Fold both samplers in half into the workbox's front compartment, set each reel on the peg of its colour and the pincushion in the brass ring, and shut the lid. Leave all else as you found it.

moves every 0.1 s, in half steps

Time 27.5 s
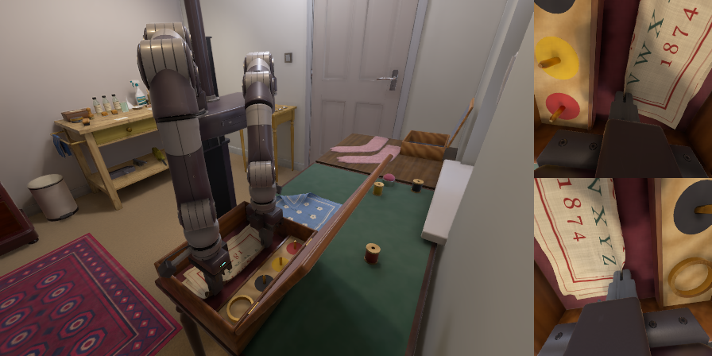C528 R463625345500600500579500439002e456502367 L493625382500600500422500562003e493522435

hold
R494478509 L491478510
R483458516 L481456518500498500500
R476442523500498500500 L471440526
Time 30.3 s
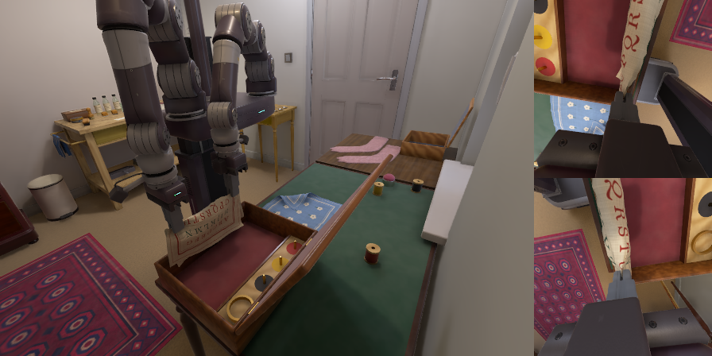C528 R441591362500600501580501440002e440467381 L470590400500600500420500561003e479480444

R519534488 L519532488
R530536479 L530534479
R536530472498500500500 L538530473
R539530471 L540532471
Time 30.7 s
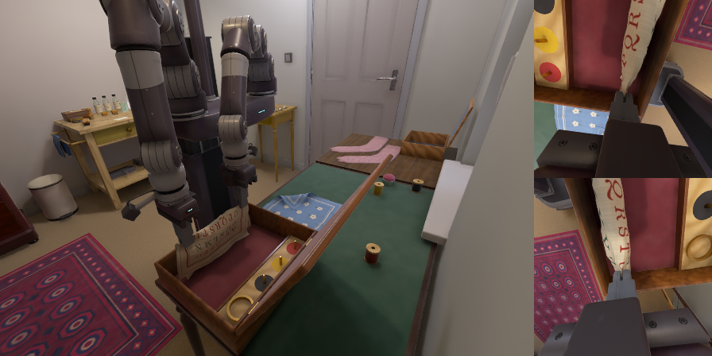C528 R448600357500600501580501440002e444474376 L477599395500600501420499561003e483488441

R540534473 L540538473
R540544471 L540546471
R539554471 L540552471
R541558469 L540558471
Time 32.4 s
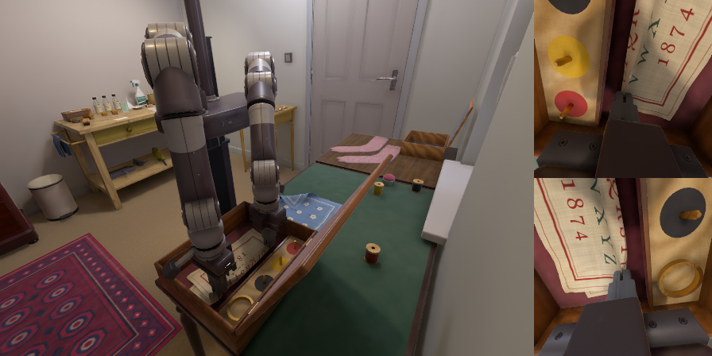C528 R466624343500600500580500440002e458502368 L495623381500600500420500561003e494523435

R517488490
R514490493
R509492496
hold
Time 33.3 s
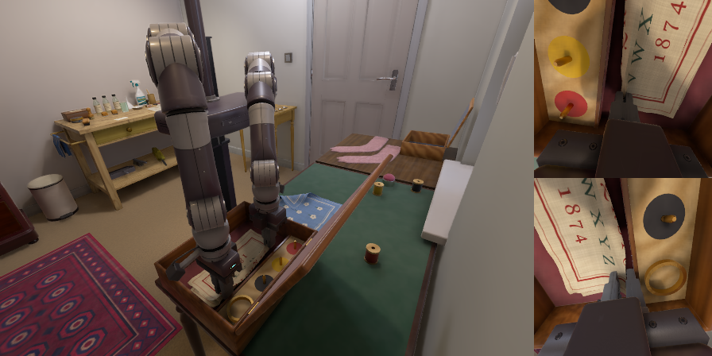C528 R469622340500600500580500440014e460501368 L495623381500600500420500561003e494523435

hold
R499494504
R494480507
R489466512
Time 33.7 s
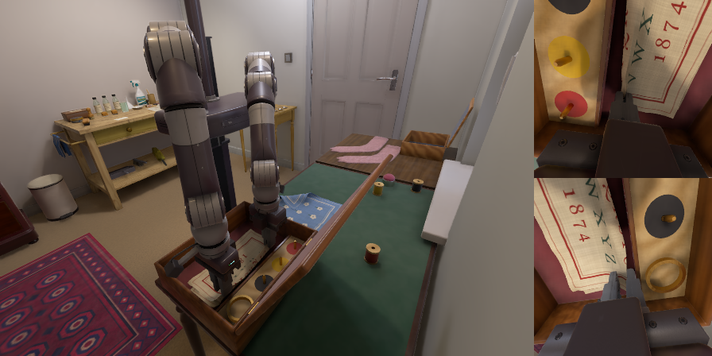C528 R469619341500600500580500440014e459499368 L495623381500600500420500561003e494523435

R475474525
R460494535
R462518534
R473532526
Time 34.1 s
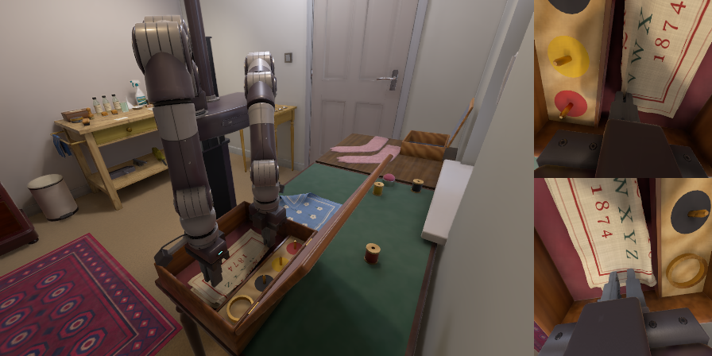C528 R461620347500600500580500440014e456496369 L495623381500600500420500561003e494523435

R483536518
R492532508
R497524505
R499514504
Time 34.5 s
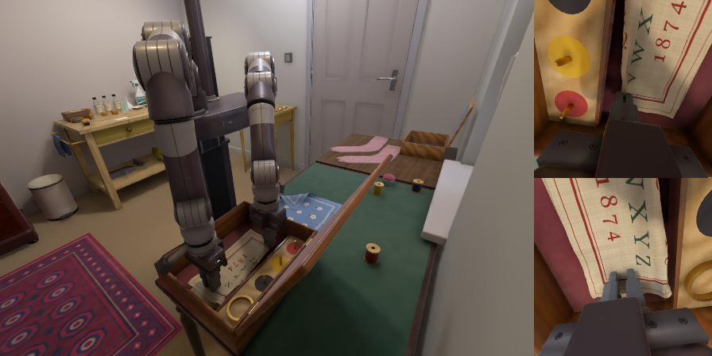C528 R460627349500600501580500440014e454502368 L495623381500600500420500561003e494523435

R500506502
hold
L500498502
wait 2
R500502502
R500504502
hold
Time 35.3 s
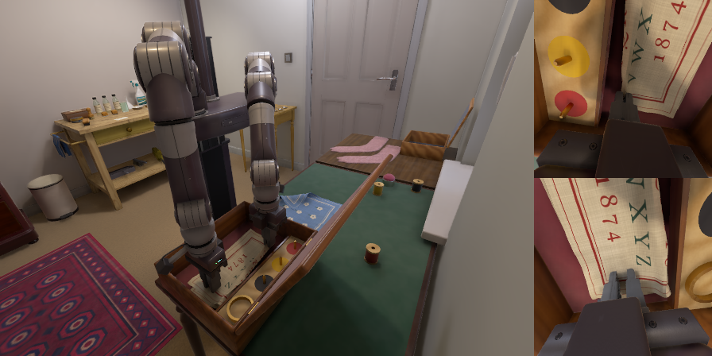C528 R460627349500600500580500440014e454503368 L495623381500600500420500561003e494523435

hold
R505504497
R508504494
R509504490
R511504490
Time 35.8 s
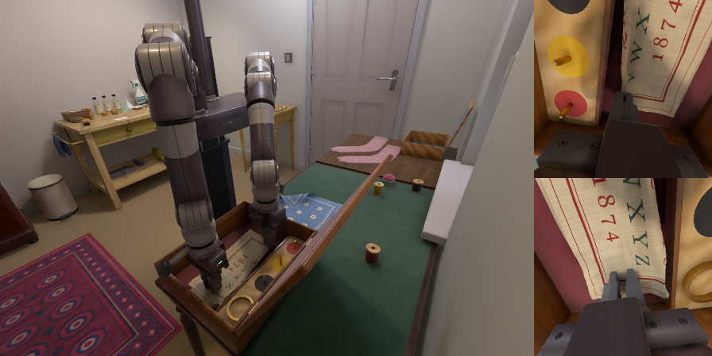C528 R461627347500600500580500440014e455504367 L495623381500600500420500561003e494523435

R511504490
R509504490
R506504493
hold
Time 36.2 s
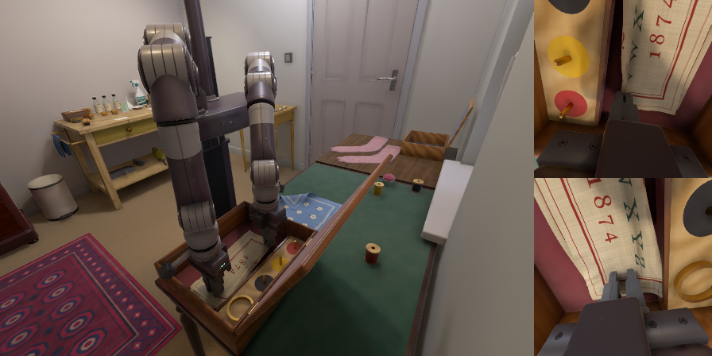C528 R462627346500600500580500440014e456504367 L495623381500600500420500561003e494523435

hold
R502504500500500500504 L500498502500500500515
hold
hold
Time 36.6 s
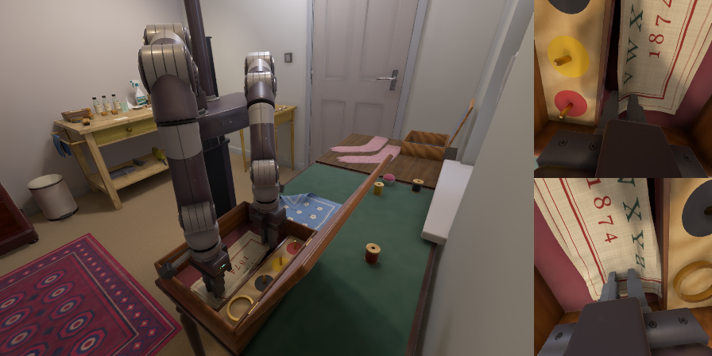C528 R462627345500600500580500440017e456504367 L495623381500600500420500561018e494523435

hold
R500498500 L500494502
R500478500 L500474502
R500450502 L500450500
R499418504500502500500 L500422502
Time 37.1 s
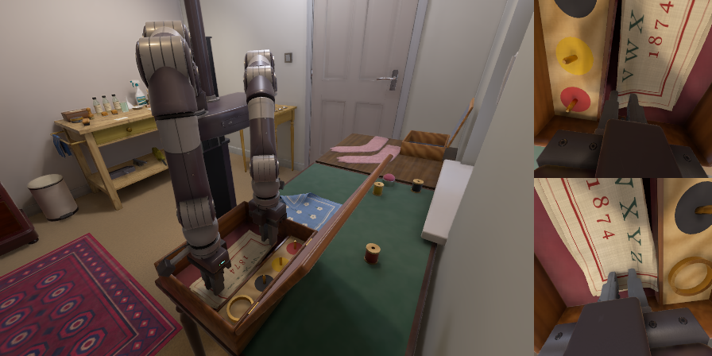C528 R462622345500600500580500440018e456499368 L495618381500600500420500561018e494517435

R502402507 L504406509
R519404515 L525414525
R536418528500500500500 L549438544
R561450545 L566466556
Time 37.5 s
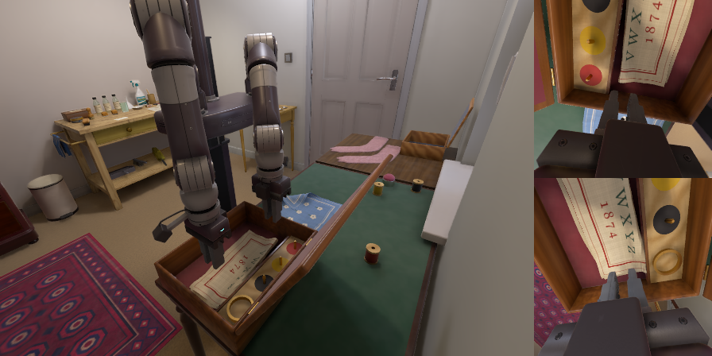C528 R466603348500600499579500439018e458481375 L500601386500600499420500561018e498497437

R578482557 L577488563
R585496563 L580498568
R588500566 L579500570
R586500566 L579500570
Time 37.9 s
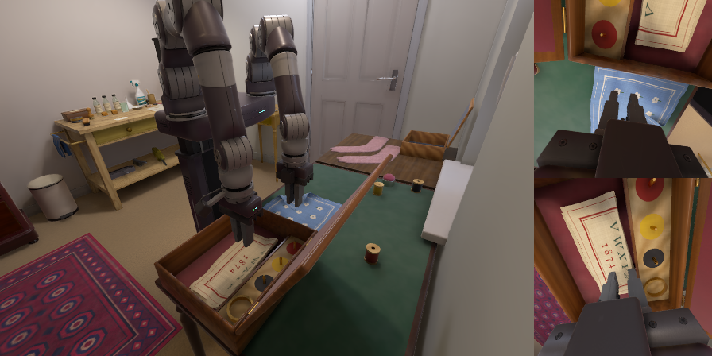C528 R484601361500600500579500439018e471478383 L517600400499600500420500561018e509488442

R584500565 L579500570
R585500563 L578500567
R589500564 L580500568
R587500564500498498500 L580500568
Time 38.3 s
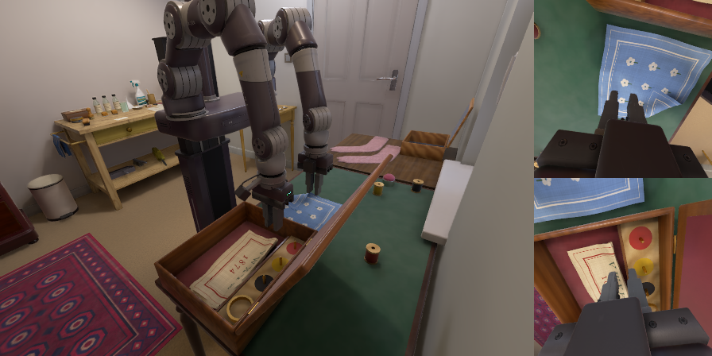C528 R500601373500600500579500439018e484479393 L532600413499600500420500561018e521484449

R588500566 L579500570
R585500563 L576500565500498498500
R580500560 L571500562
R560500547 L555500549
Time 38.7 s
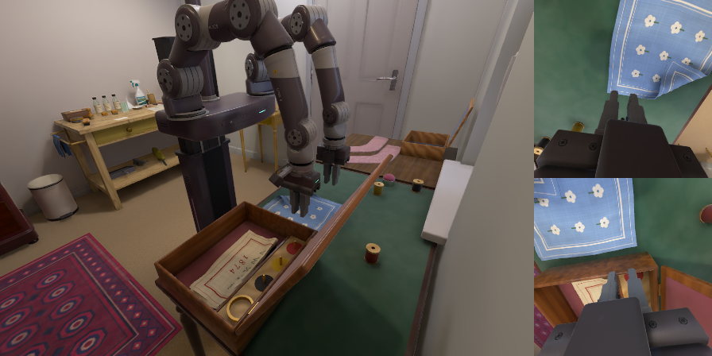C528 R521601389500600500580500440018e495481404 L551600429499600499420500560018e533482457

R540500531 L537500532
R520500518 L519500515
hold
R500498502500500500500
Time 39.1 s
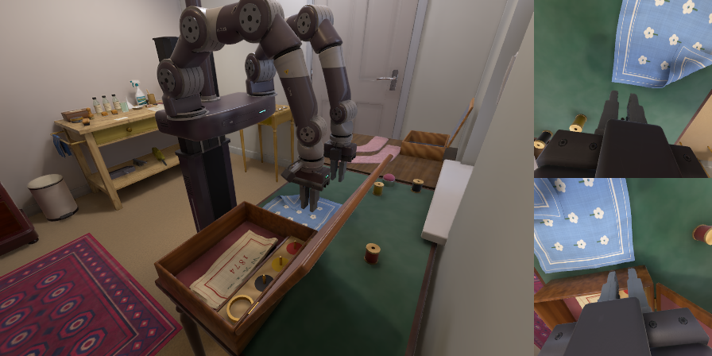C528 R527602393500600500580500440018e497483408 L556601433500600500420500560018e536482459

hold
L500498502
R500504502500500500522 L500502502500500500523
R498522501500498500500 L498522501
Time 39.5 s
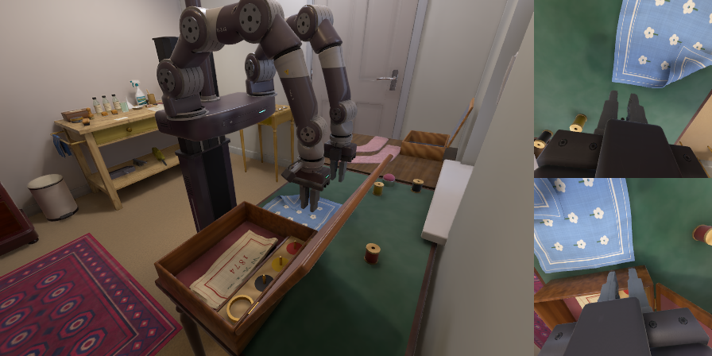C528 R527602393500600500580500440033e498483408 L556601433500600500420500560033e536483459

R498544500 L496544501500498500500
R500568500500498500500 L496568501
R500584502500496500500 L496584501500498500500
R500578502 L496580501
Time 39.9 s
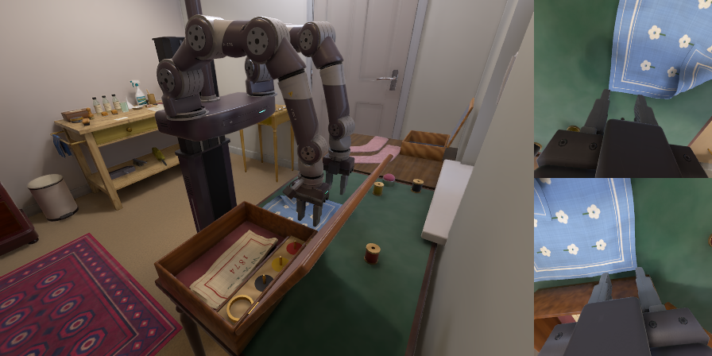C528 R527614393499600500581501441040e501495406 L556613433500600500419499559041e538495456

R498566501 L495570503500498498500
R498550501 L497550503499498498500
R498534501 L497534503
R498522501 L498524501
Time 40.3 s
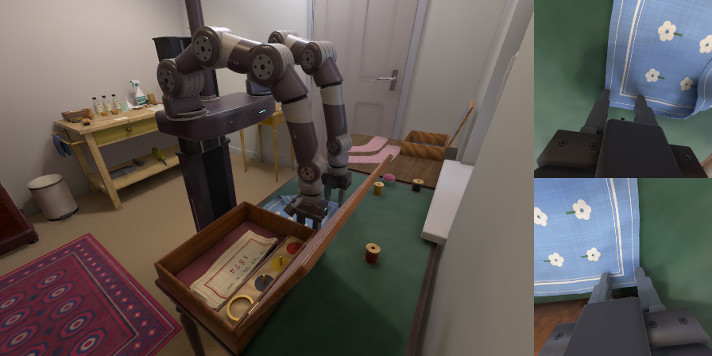C528 R527627393499600500581501442040e503506405 L556627433500600501419500558041e539506454

R500516502 L500516502
R500508500 L500506502
hold
hold
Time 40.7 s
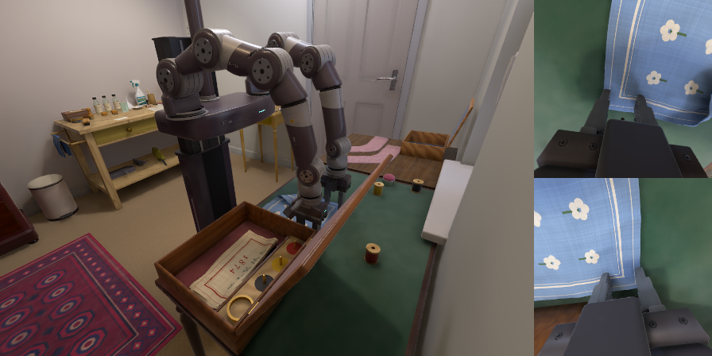C528 R527630393500600500581500442040e503508405 L555629433500600500419500558041e539508454

hold
R500506502500500500490 L500506502500500500490
R500506502500500500490 L500506502500500500490
R500506502502500500490 L500504502500500500490
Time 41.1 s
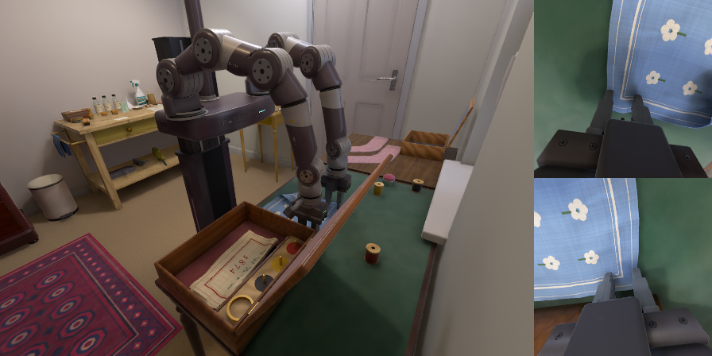C528 R527630393501600500581499442030e503508405 L555629433500600500419500558031e539508454

R498506501502500500490 L500504502500500500490
R498506501500500502490 L500504502500500500490
R495506503500500502490 L498504501500500500490
R495506503502500500490 L498504501500500500490
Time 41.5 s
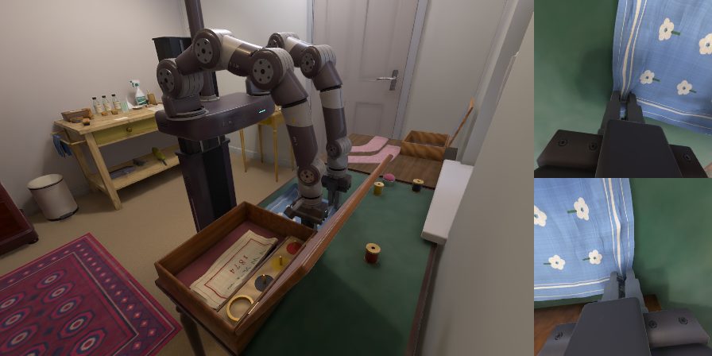C528 R527630393501600500581499442011e503508405 L556629433500600500418500558012e539508454

R495506503502500500494 L497504503500502500494
R495506503500500502494 L497504503500502500494
L500506502500500500495
hold
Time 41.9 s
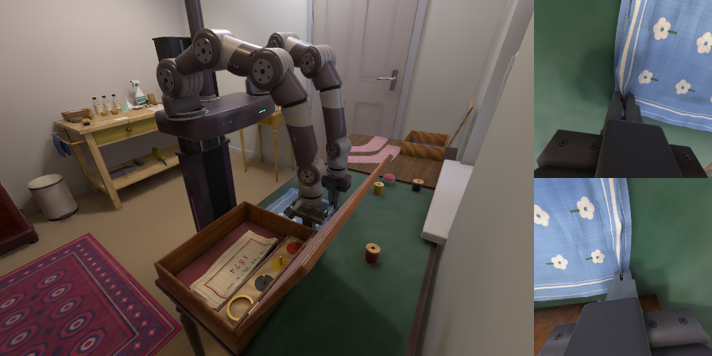C528 R527630393500600499581499442003e503508405 L556629433501600500419501558009e539508454

hold
hold
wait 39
R493480504 L495480503
R488452507500500500500 L492450506
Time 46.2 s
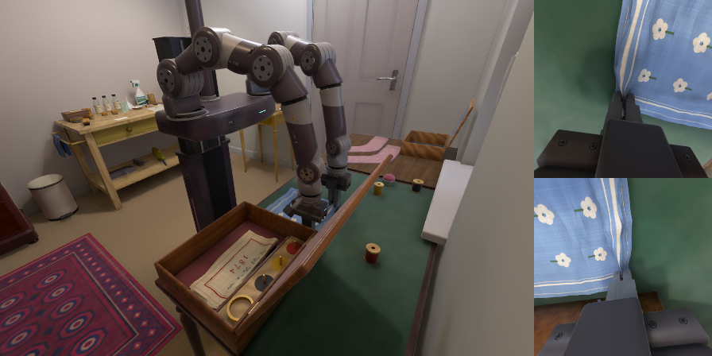C528 R527627393500600500581500442003e503506405 L555626433501600500419501558008e539506454

R486420507 L488420507
R483400508499500498500 L483400508500500500500
R483392510 L483392508500502498500
R483394508500500500500 L483394508500502498500
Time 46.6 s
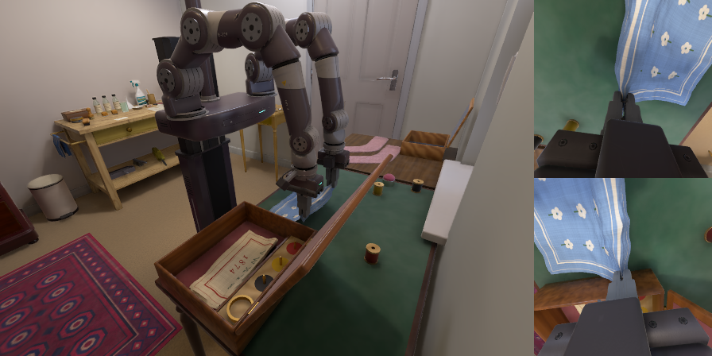C528 R523605395502600499581497442003e498487407 L552605435502600499419503559008e535487457

R485394509500500500500 L485394509500500500500
R485394509 L488392507500500500500
R483392508498500500500 L485390509500500500500
R483392508 L483392508500500500500
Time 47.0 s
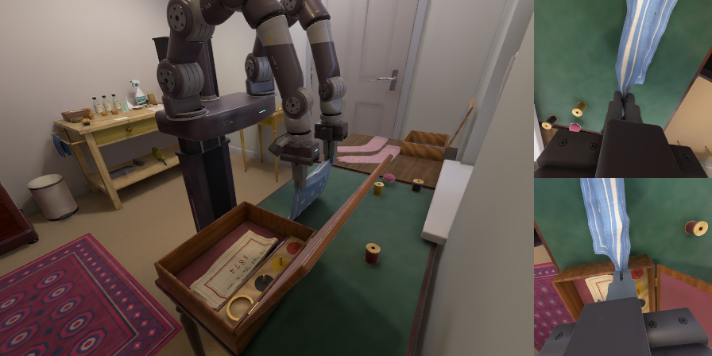C528 R520582396504600498581496442003e488467412 L549582436503600498419504559008e528467465

R485392509500500500500 L483392508
R483392508500500500500 L484392506500500498500
R479394501 L481394501
R473400491498502500500 L473400491500502500500
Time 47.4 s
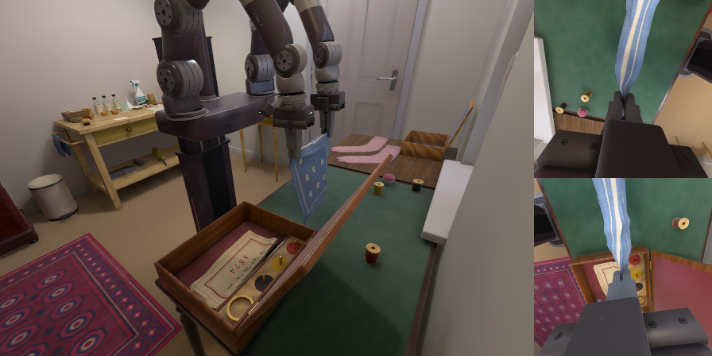C528 R516559397505600497581494441003e475451419 L545558437505600497419506559008e518451476

R457422468499502498500 L458422464499502498500
R440450443497500497500 L441450441497500497500
R431476424497500497500 L433476423497500497500
R430494418497502497500 L431494416497502497500
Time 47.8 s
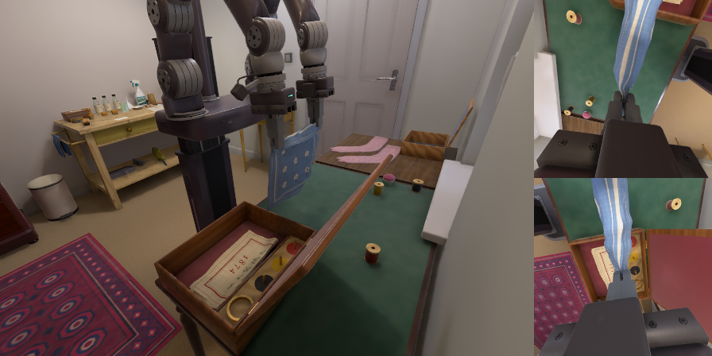C528 R503550384508600495580491441003e462444418 L533549423508600496420509559008e510447476

R431500416497502497500 L431500416495502497500
R430500418497502497500 L431500416495502497500
R428500419495500497500 L430500418495502497500
R429500422495500497500 L430502418495500497500
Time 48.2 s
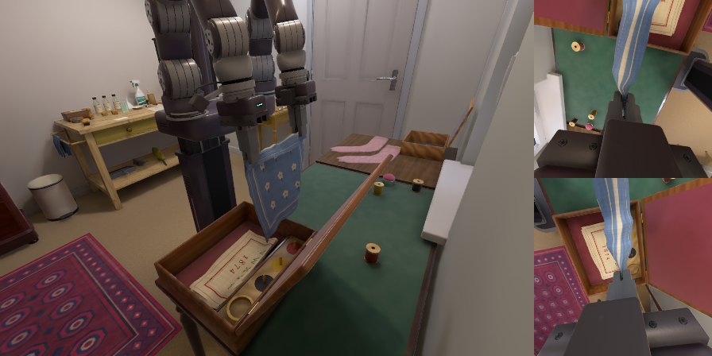C528 R490551367511599493580487441003e456444411 L520550407511599493421513560008e503452465

R430500420495502497500 L430502418495500497500
R430500418495502497500 L431502416495502497500
R432500419495502497500 L434502419495502497500
R436500426495502497500 L438500426495502497500
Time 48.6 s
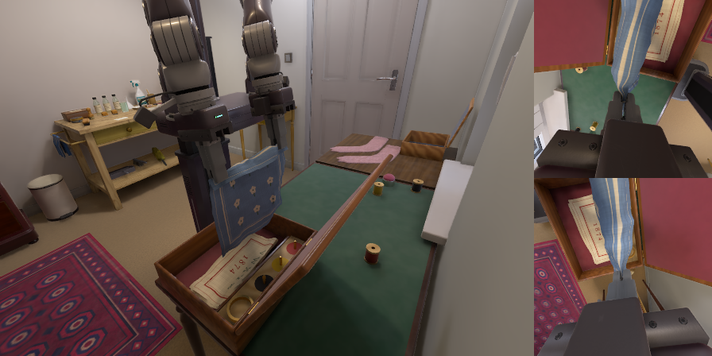C528 R474551347515598491578483440003e450447402 L504550386515598490422517560008e495461454

R450498444 L450500444
R466498462 L466500462496500499500
R484496483 L484498483
hold
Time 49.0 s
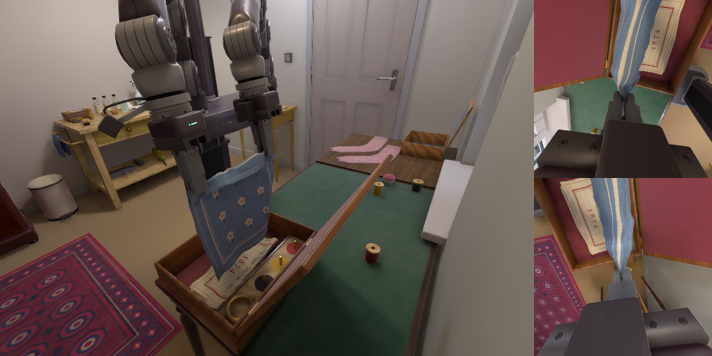C528 R468551339515598489578482440003e446449397 L498551379515598489422519560008e491468449

R500498502498500500500
R500498502498500500500
hold
hold
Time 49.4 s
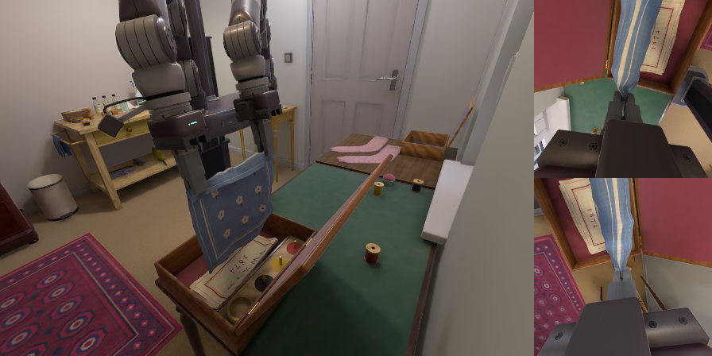C528 R468551339515598489578481440003e446449397 L498550379515598489422519560008e491468449

R499498504
hold
hold
hold
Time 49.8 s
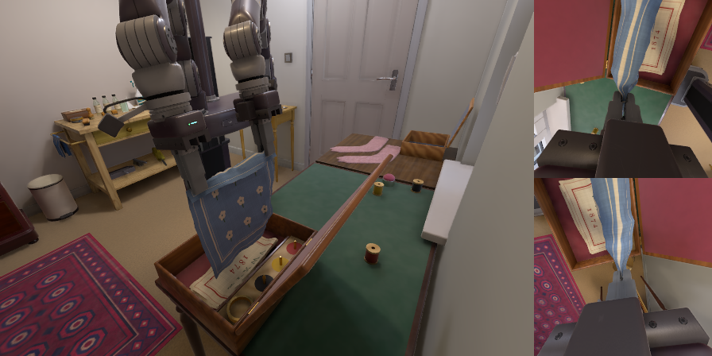C528 R468551340515598489578481440003e446449397 L498550379515598489422519560008e491468449

hold
hold
hold
hold
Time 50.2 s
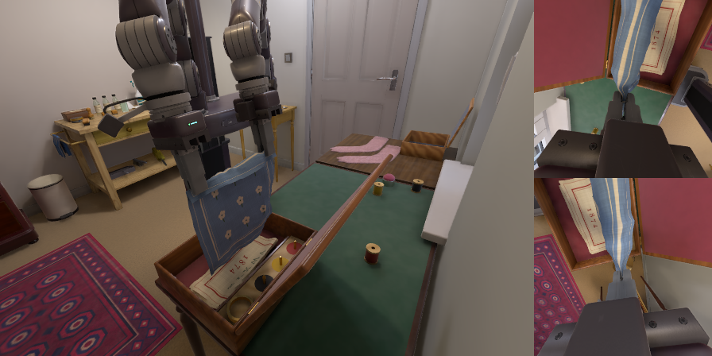C528 R468551339515598489578481440003e446449397 L498550379515598489422519560008e491468449

hold
hold
hold
hold
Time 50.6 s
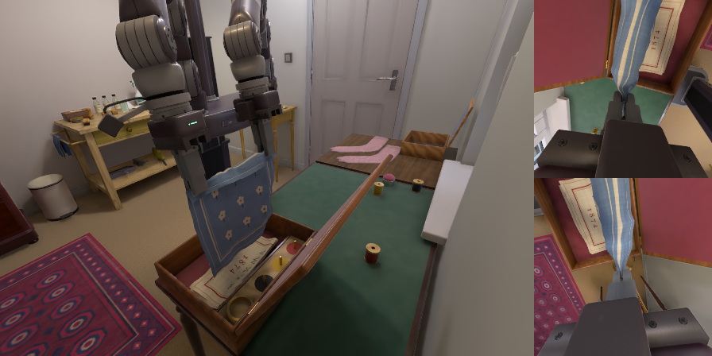C528 R468551339515598489578481440003e446449397 L498550379515598489422519560008e491468449

hold
hold
hold
hold
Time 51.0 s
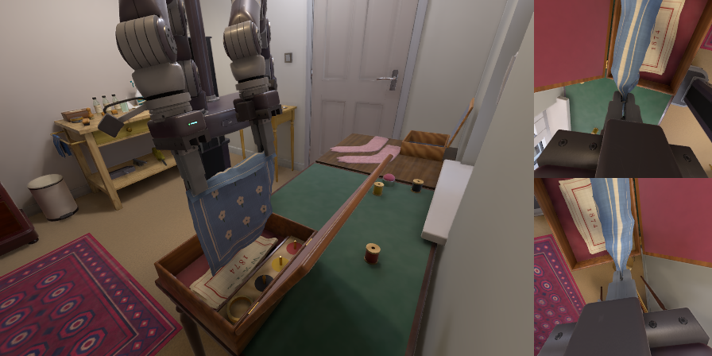C528 R468551339515598489578481440003e446449397 L498550379515598489422519560008e491468449

hold
hold
R499524504501500502500 L500526502501500502500
R499554504503500505500 L499554504503502505500
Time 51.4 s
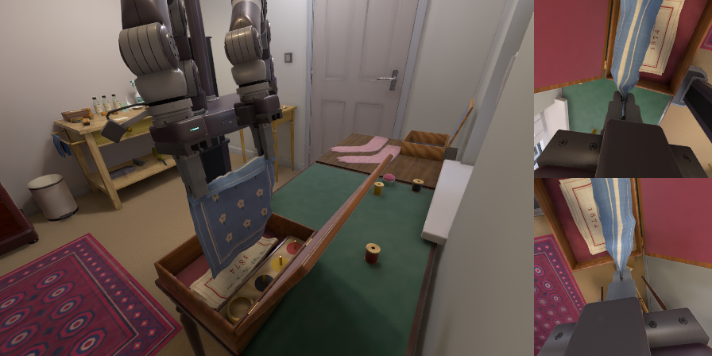C528 R468553340514598489578482440003e447450396 L498553379515598489422518560008e491469448

R494574509505500505500 L494576509505502505500
R483584516505502505500 L483586516504500507500
R463582532502502507500 L465584532504500507500
R447574546502500507500 L449574547504500507500
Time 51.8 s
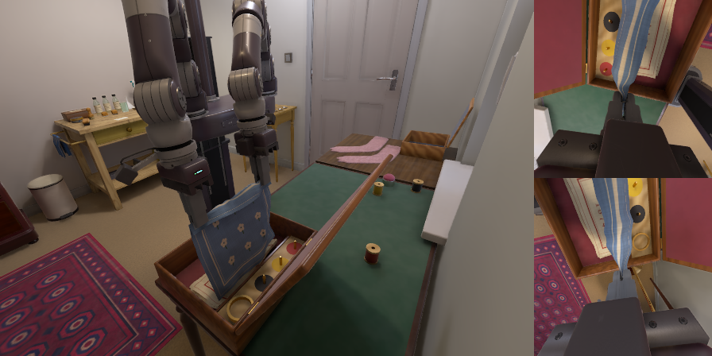C528 R462574344509599493578489439003e448459388 L493573383509599494422511561008e490477444

R441568551505500505500 L441568551503500505500
R441568551505500505500 L440570551503500505500
R442570549504500507500 L440572549504500507500
R442570547504500507500 L442570547506500508500
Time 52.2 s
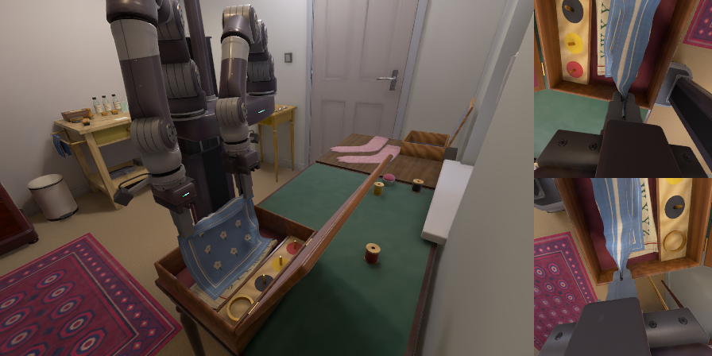C528 R449590354505600497579494439003e444466383 L479589393505600497421506561008e484482443

R442570549502500507500 L444570550504500507500
R447570546503500505500 L447570546502500507500
R476566523500500500500 L475568525500500502500
R507564498495500497500 L507564498497500497500
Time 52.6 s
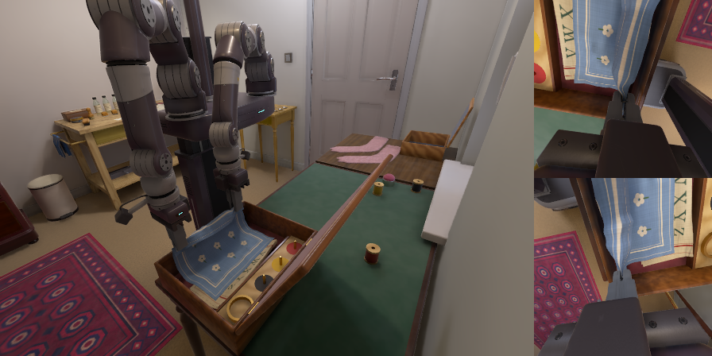C528 R441606360504600498579496439003e438479378 L471605400503600498421504561008e478491442

R538550473491500494500 L538550473492500492500
R559538457490500489500 L559538457489500487500
R561530456489500487500 L561532454489500487500
R554526458489500487500 L554528458489500487500
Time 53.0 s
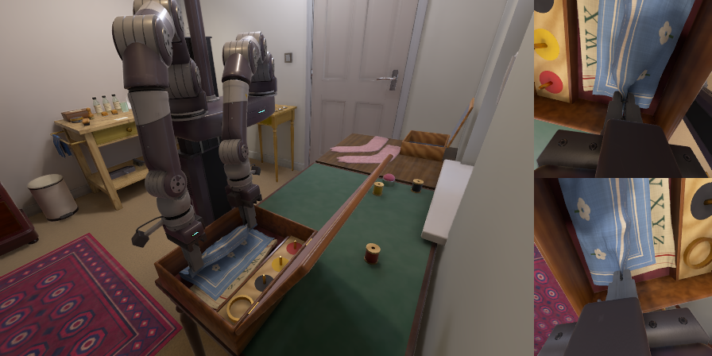C528 R452615352511599492578486439003e442491381 L483614391511599492422514561008e482502439

R546522464491500487500 L546522464490500489500
R536516474492500490500 L536516474492502492500
R520506485 L520508485
R507498496 L507500496497500497500
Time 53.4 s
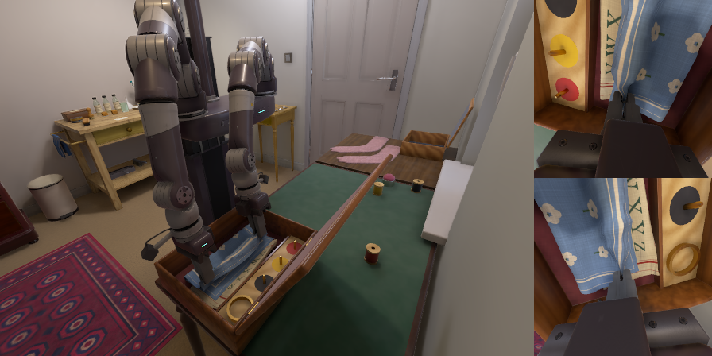C528 R459618347516598488577480440003e444499383 L489618386516598488423520560008e484509437

hold
hold
hold
R500498502498500500531 L501498502500500500526
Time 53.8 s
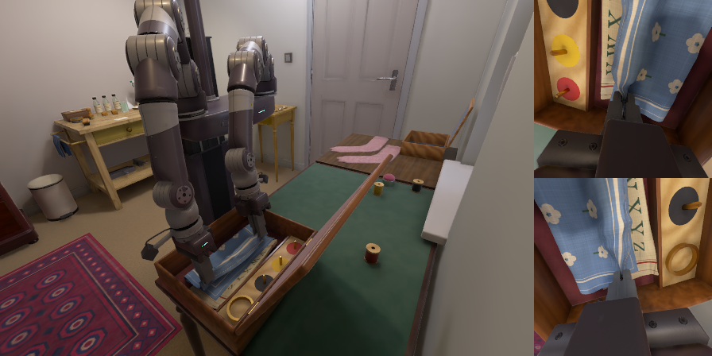C528 R459618347517598488577479440003e444499384 L489618386517598487423521560012e484509438

hold
hold
hold
R500488502502504500500 L498484501
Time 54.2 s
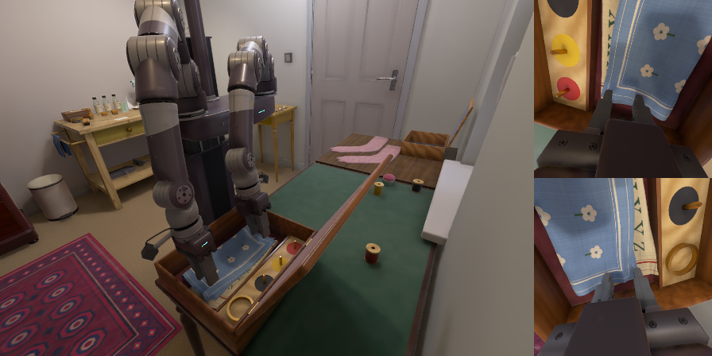C528 R459618347517598487577479440034e444499384 L489617386517598488423521560034e484509438

R500474502502512500500 L497460503
R500456502502520500500e499472527 L499434506
R499442504504528501500e499460529 L501414513e501464504
R497434505506532501500 L516420527503494503500
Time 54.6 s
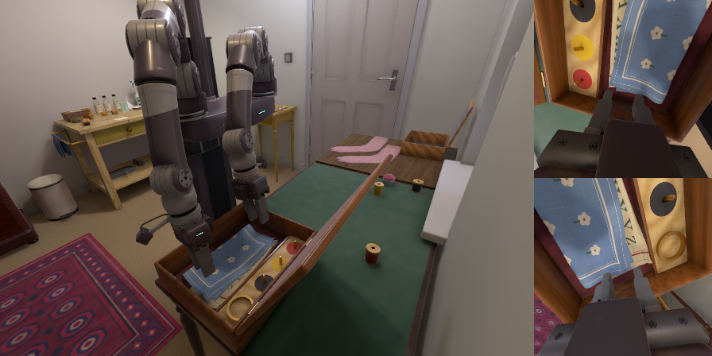C528 R458608347514598487566481427034e444492388 L489603387517598488423521560034e484498440

R495432505506534501500 L538448547505482512500
R488436507506534501500 L557478560508474517500
R480442513506534501500 L567496569510472517500
R470446521506536501500 L570500574510470517500
